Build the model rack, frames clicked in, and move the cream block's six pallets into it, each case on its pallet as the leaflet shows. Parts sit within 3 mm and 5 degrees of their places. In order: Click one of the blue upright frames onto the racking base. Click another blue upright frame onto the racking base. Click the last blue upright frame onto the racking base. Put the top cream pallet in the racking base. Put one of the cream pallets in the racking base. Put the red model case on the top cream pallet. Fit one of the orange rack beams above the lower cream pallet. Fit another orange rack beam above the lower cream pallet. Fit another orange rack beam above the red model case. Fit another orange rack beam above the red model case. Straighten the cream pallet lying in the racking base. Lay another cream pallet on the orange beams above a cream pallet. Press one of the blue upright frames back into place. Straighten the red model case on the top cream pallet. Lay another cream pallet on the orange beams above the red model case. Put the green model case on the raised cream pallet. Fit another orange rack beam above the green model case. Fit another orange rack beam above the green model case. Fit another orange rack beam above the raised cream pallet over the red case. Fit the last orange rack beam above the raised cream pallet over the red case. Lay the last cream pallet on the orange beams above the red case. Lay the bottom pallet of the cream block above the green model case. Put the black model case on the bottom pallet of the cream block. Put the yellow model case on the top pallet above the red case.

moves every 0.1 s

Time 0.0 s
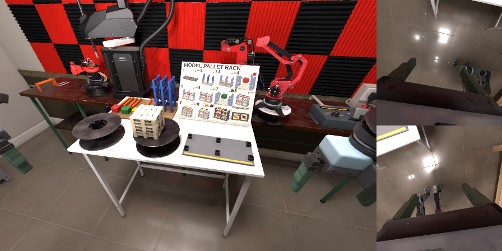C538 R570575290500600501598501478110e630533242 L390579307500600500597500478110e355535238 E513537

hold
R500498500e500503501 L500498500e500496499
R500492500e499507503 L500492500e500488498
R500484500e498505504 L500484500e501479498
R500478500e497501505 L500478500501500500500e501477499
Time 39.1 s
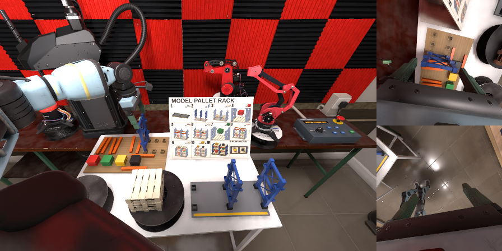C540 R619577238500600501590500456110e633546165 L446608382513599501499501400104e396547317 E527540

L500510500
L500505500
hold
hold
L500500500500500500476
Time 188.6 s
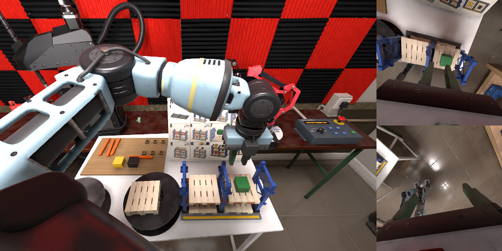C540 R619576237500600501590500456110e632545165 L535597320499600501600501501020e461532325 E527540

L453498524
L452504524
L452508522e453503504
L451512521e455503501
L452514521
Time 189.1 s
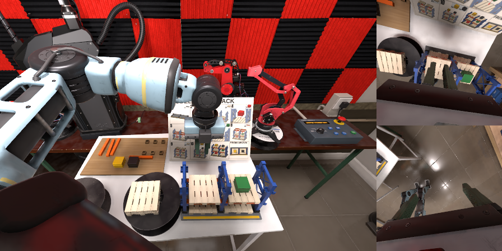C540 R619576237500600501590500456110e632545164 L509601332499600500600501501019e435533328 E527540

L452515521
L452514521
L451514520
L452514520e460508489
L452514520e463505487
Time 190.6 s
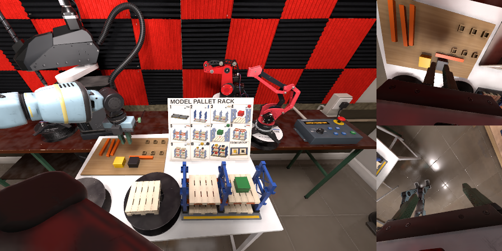C540 R619576237500600501590500456110e633545164 L430625364499600500600501500019e383548307 E527540

L452514519
L452514520
L452514520
L452514520e502503503
L454515518e505504506
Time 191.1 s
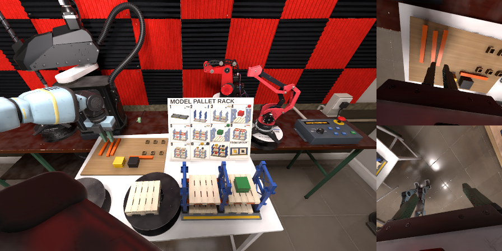C540 R619576237500600501590500456110e633545164 L403632375499600499600501500019e381550305 E527540

L460516517e508506508
L470520512
L482523508
L492520504
L497515501
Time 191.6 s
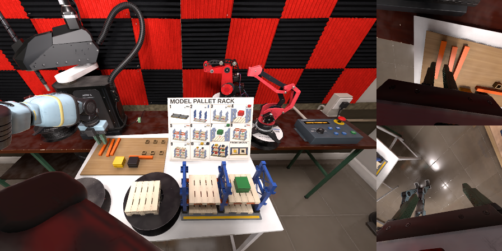C540 R619576237500600501590500456110e633545164 L392643379499600499600501499019e386554309 E527540

L499508500
hold
hold
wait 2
L501507500
L501513501
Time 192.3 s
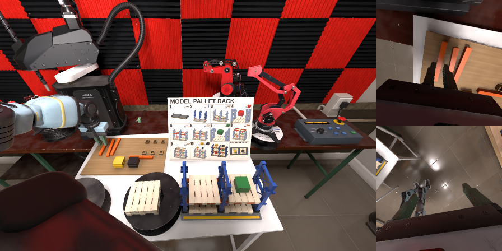C540 R619576237500600501590500456110e633545165 L392645379499600500600501499019e387556310 E527540

L501513501
L500509500
L500505500
hold
hold
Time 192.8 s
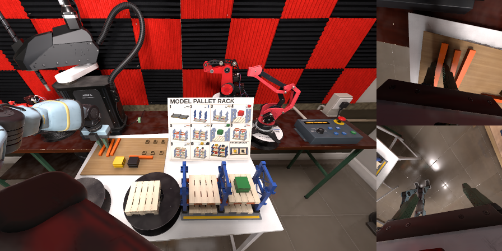C540 R619576237500600501590500456110e633545164 L392649379499600499600501499019e389558311 E527540

L500500500500500501489
hold
hold
hold
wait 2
L500488499
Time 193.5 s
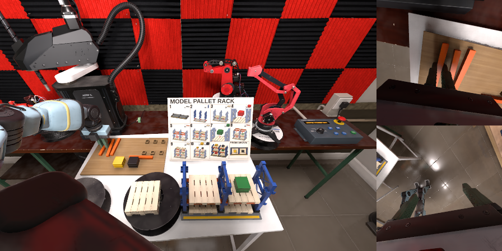C540 R619576237500600501590500456110e633545164 L392649379498600499600502499012e389558311 E527540

L503476498500501499500
L517471495499505499500
L532473490498509499500
L544478487498512498500e495486496
L550484485498514497500
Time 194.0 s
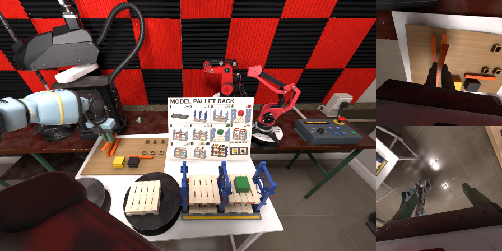C540 R619576237500600501590500456110e633545165 L407635375501600498599499485012e384551308 E527540

L552487484498515498500
L552487483498515498500
L553486484498515498500
L553486484497515498500e513495511
L552486484497515497500e516494513
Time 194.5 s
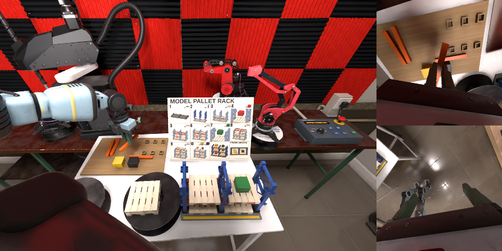C540 R619576237500600501590500456110e632545164 L435627366503600494590495458012e387548311 E527540

L552486484498515497500e518492513
L552486484498515497500
L552487483498515498500
L552487483498515498500
L552486484498515498500
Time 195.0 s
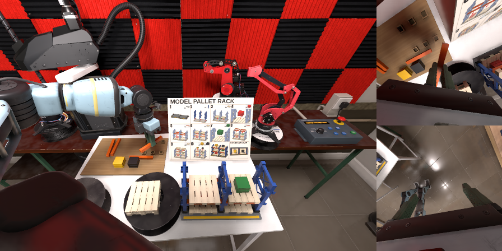C540 R619576237500600501590500456110e633545165 L464620358504599489574489434012e399546319 E527540

L551486484498515498500e531493515
L551486484498515498500e533493514
L552486484498514497500e536494513
L552486484498514497500e539495512
L551486484498515498500e540496510
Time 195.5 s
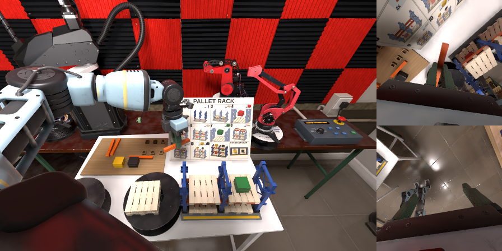C540 R619576237500600501590500456110e633545164 L492613349505599484553484417012e418542326 E527540

L551487484498515498500e542497508
L552486484498515497500e544497506
L551486484498515497500e544496503
L551486484498515497500
L551486484498515498500
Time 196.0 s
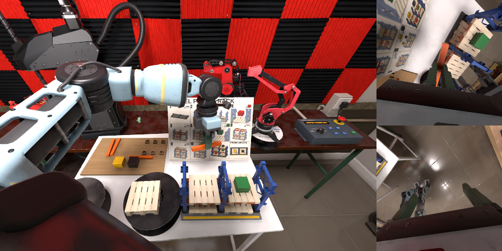C540 R619576237500600501590500456110e633545165 L520605340503598479526479406012e442540329 E527540

L551487483498515498500
L551487484499514497500e550498491
L548491484499513497500e549498488
L542497485499512498500
L525510488499507499500
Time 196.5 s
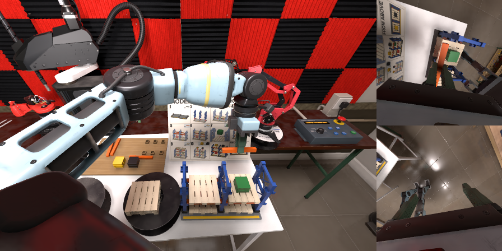C540 R619576237500600501590500456110e632545165 L545601332501597475502475403012e469541324 E527540

L508520491
L499521494
L499515496
L500508497
hold
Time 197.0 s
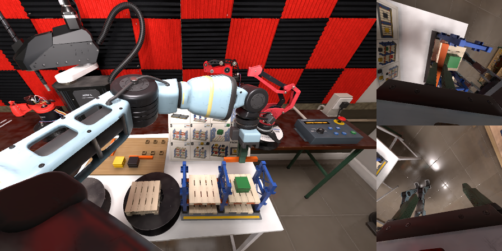C540 R619576237500600501590500456110e632545164 L546609329501597475501475403012e470546324 E527540

hold
hold
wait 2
L500501491500501501500
L500502483
L500503484500500501500
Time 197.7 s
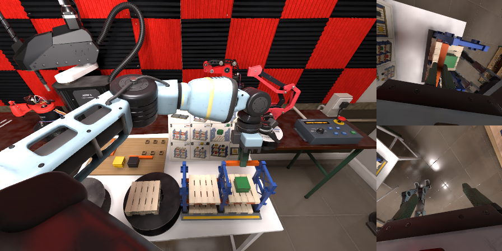C540 R619576237500600501590500456110e632545164 L546610325500597475501475403012e470546324 E527540

L500504489499500501500e501499500
L500504495e502498499
L501503499e501499499
L500501502e500501500
hold
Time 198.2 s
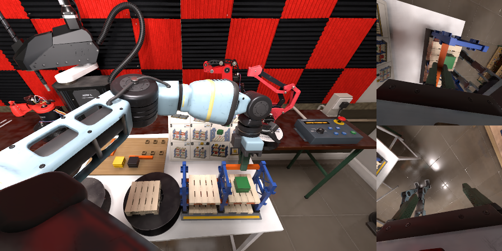C540 R619576237500600501590500456110e632545164 L546611323499597474501474403012e471546324 E527540

L500500502502500500500
L500500502504500500500
L500500502506500500500
L500500502508500500500
L500501501509500500500
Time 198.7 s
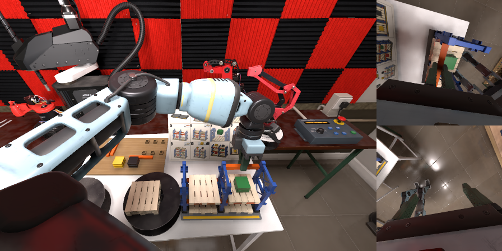C540 R619576237500600501590500456110e633545165 L546611323500599484501484401012e470544324 E527540

L500502501508500500500
L500503500507500500500
L500503500506500500500
L500503500505500501500
L500503500504500501512
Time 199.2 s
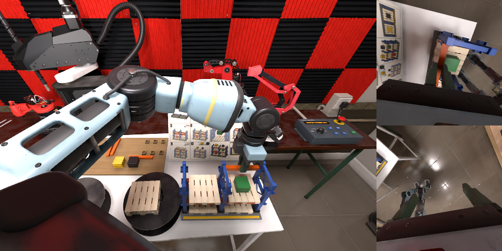C540 R619576237500600501590500456110e633545164 L546612323499600496501496400013e470541324 E527540

hold
hold
hold
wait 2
L500488499
L499476500
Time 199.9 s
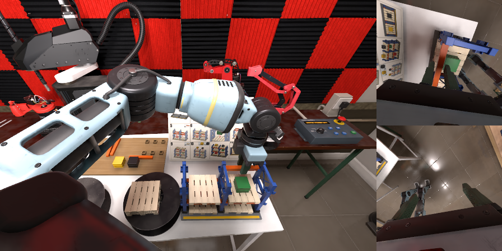C540 R619576237500600501590500456110e632545164 L546611323499600496501496400024e470540323 E527540

L492468504e489479501
L481469508500501500493
L468478515
L456492519500500500500
L452502521501500500500e453497509
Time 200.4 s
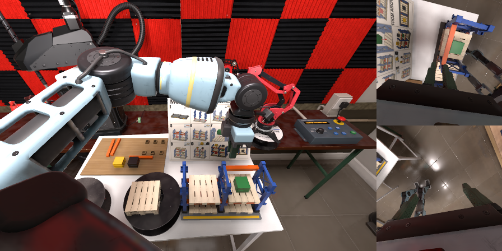C540 R619576237500600501590500456110e632545164 L533599329499600497501497400017e456533327 E527540

L452509521e454499506
L454515520
L454521519500500500500
L455522520
L455521519501501500500e461508498
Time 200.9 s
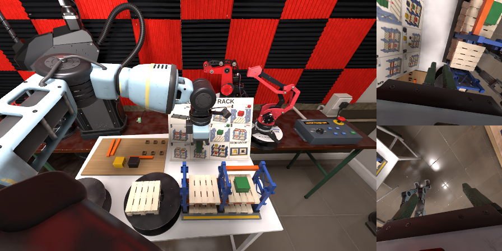C540 R619577238500600501590500456110e633546164 L507608340500600498500498400017e432537329 E527540

L455521519
L455521519501500500500
L455522518
L455523518501500500500e467509491
L455523519e469508490
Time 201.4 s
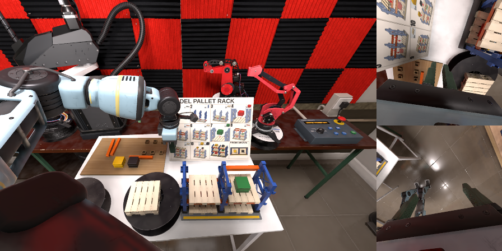C540 R619576237500600501590500456110e633545164 L483619349500600499499499400017e412542324 E527540

L455522518e471508489
L455523518501501500500
L456523518
L459525516
L464524515501500500500
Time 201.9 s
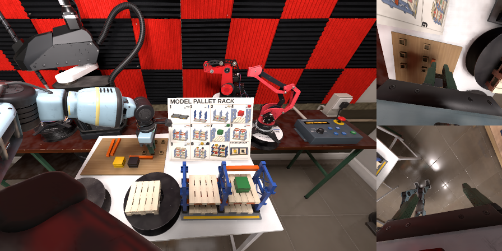C540 R619576237500600501590500456110e633545164 L459632359500600500498500400017e399548318 E527540

L475525511
L486525506
L494520503
L497515501e505502503
L499508500e503499502
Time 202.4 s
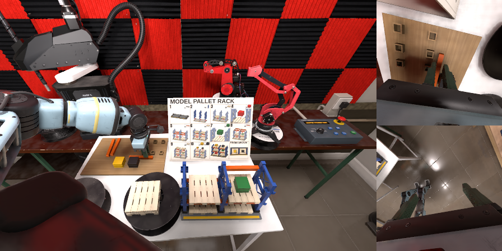C540 R619576237500600501590500456110e633545164 L451644362500600500498500400017e398552318 E527540

hold
hold
hold
hold
L500507500500500501500
L500513501499499502500
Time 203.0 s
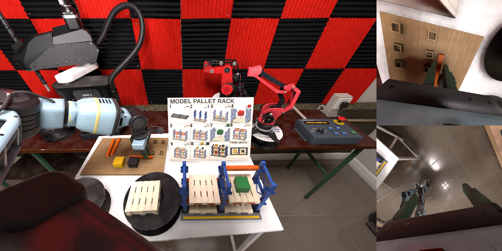C540 R619576237500600501590500456110e633545165 L451645362500600501498501400017e398552318 E527540

L499513501
L499509500
hold
hold
L500500500500500500491
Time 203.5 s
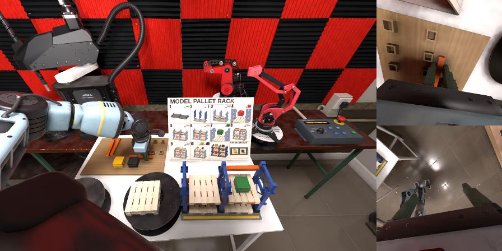C540 R619576237500600501590500456110e633545164 L451649362499600500499500400017e400554319 E527540

hold
hold
hold
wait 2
L501488500
L503476499
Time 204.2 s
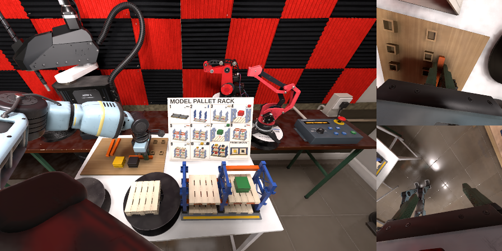C540 R619576237500600501590500456110e632545164 L451647362499600500499500400012e399554319 E527540

L512468494501500500500
L522466488502500500500
L533467484503500500500e505485503
L539470481503500500500e513485507
L542472479502500500500e518487509
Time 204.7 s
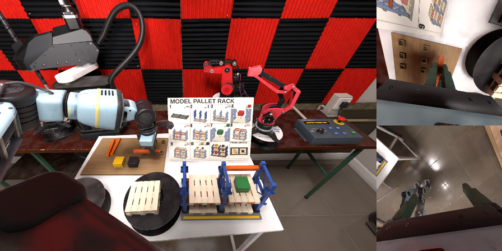C540 R619576237500600501590500456110e633545164 L464630356499600505499505400012e400546319 E527540

L542472479502500500500e520487509
L542472479503500500500
L542472479503500500500
L541472479503500500500
L541472479503500500500e531484508
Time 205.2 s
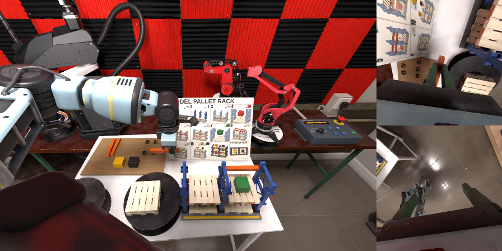C540 R619576237500600501590500456110e633545165 L487615344499599510499510401012e413540325 E527540

L542473478503500500500e535481507
L542474477503500500500
L542475476503500500500
L543477475503500499500
L543481474503500499500e543486499
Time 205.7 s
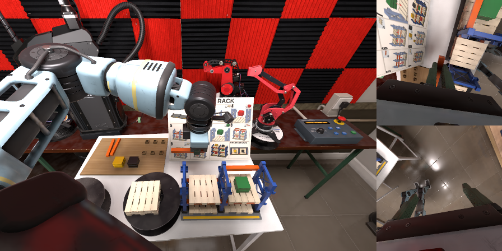C540 R619576237500600501590500456110e633545164 L510600332499599517499517401012e434531328 E527540

L543483472503500500500e546485496
L542488469503500500500e547489494
L542494467503500500500e549493491
L540499466503500500500
L540501464503500499500
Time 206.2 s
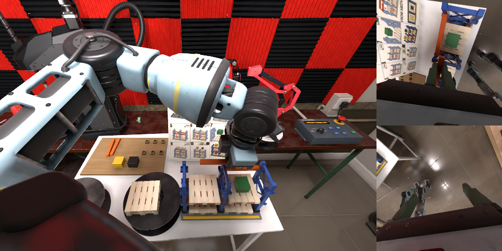C540 R619576237500600501590500456110e632545164 L533595315499597523500523403012e460526324 E527540

L539505463503500499500
L538506464503500500500e548501479
L535510467503499500500e546504477
L530514474503499500500e538507479
L518520488
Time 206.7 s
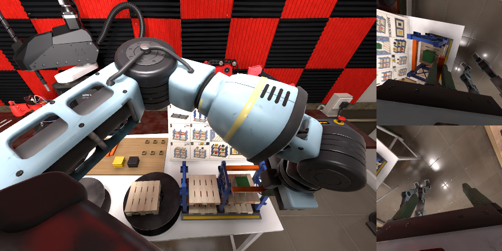C540 R619576237500600501590500456110e632545165 L553600297498596528501528404012e485528314 E527540

L506522501
L499520506
L499514506
L500508503
hold
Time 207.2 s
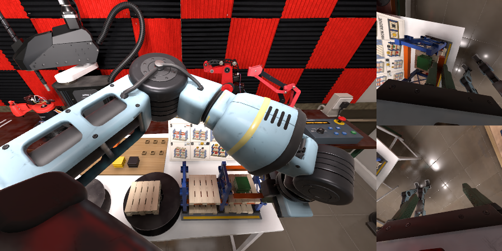C540 R619576237500600501590500456110e633545164 L554609298499596529501529404012e487533314 E527540

hold
hold
hold
L499500509
L499501517
L499503517
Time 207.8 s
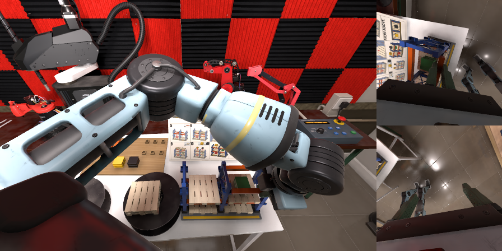C540 R619576237500600501590500456110e633545164 L554609303499596529501529404012e485534315 E527540

L499505511
L500504505
L500502500
L500501498
L500501497
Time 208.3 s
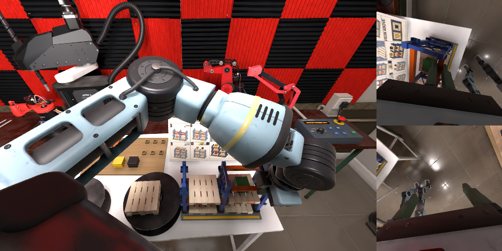C540 R619576237500600501590500456110e633545164 L554610304499596529501529404012e485535315 E527540

L500500498499500499500
L500500499497500499500
L500500499494500500500
L500500500492500500500e494502504
L500501500491500500500
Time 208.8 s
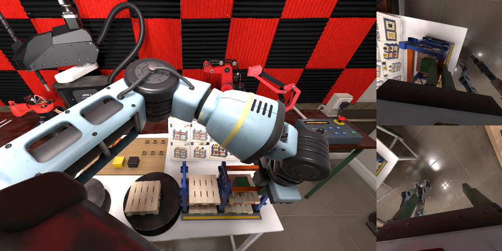C540 R619576237500600501590500456110e632545164 L554611304500598519501519402012e483536317 E527540

L500502500492500500500
L500503501493500500500
L500503501494500499500
L500503501495500500500
L500502501496500500512
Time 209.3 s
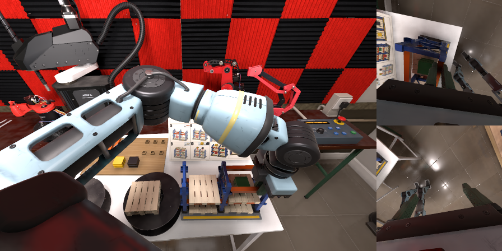C540 R619576237500600501590500456110e633545164 L554612304499600507501507400012e480540319 E527540

hold
L500501501
hold
hold
hold
L500488500
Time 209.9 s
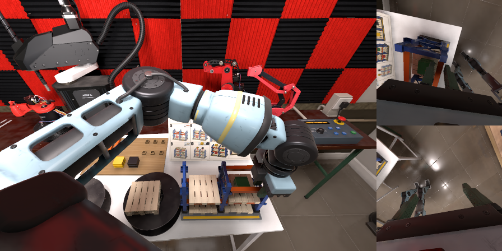C540 R619576237500600501590500456110e632545164 L554612304500600506501506400024e480541319 E527540

L498476501
L490469506500498500500
L480470512499494500493e478481508
L468479521499490500500e467483512
L458491527500487500500
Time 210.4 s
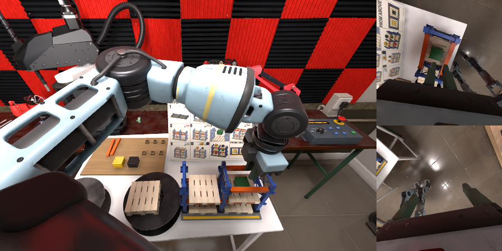C540 R619576237500600501590500456110e632545164 L543598311500600506512506401017e470532322 E527540

L454498529500486500500
L454499529499486500500
L454501529499486500500e454498508
L453504528499486501500
L453507527500486501500
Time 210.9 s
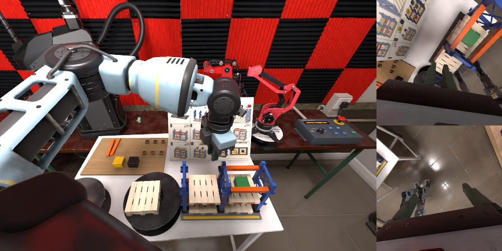C540 R619576237500600501590500456110e632545164 L517599327498600505538505408017e444532328 E527540

L454511527500486500500
L454513527499486500500e456506498
L454515526499486500500
L455515526500487500500
L454516525500487501500
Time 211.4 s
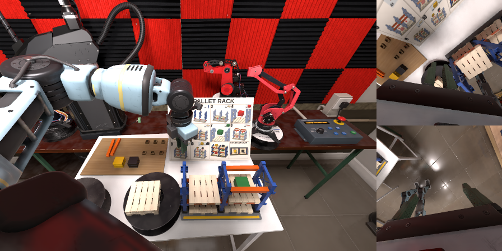C540 R619576237500600501590500456110e633545164 L492607341498600504560504420017e420537326 E527540

L454515526500486501500e466507491
L455515526499486500500
L455514526500486500500
L454515525500486500500
L454516526500486500500
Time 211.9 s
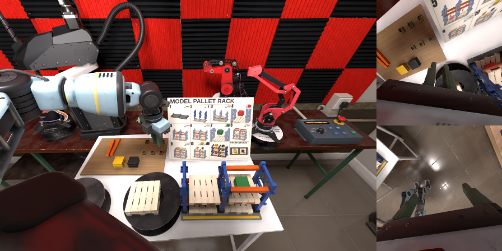C540 R619576237500600501590500456110e633545164 L467615355497600502579503439017e402542320 E527540

L454516526500486500500e479506489
L455515526500486500500e481504489
L455514526500486500500e486506492
L454515525499487500500e488508493
L454515525500487500500e491508495
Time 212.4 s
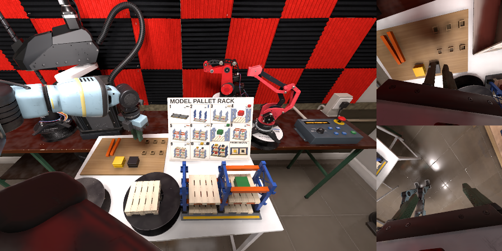C540 R619576237500600501590500456110e632545164 L442623369497600500592502462017e393545315 E527540

L454515526500486500500e494506496
L454515526500486500500
L455515526500486501500
L455515525500486501500
L457516525500487500500
